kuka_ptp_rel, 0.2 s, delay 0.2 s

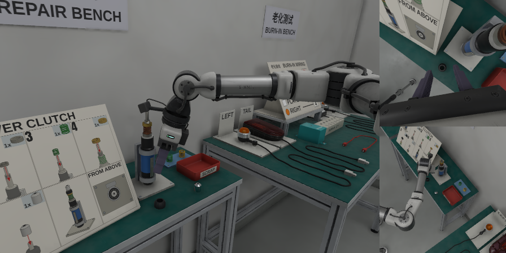R joints 42 91 -93 106 -90 70 -2, 747 156 877, 13 27 -96, 92 -39 1, 46. Torso joints 627. Camera 155 354 1204, 85 -41 -33, -42 -91 4

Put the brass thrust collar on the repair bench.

PTP_REL {A1 1.25, A2 1.70, A3 2.00, A4 5.75, A5 -11.52, A6 1.43, A7 24.80}
SET_torso({t1 -3.1})
